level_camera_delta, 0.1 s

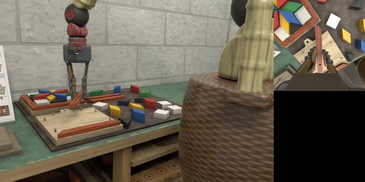R -207 219 833, 1 100 0, 100 -1 6, 21. Base. Camera 1186, 1 23 97, 100 -5 0

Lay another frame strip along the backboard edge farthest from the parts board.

R476500451499475500491 B500500500
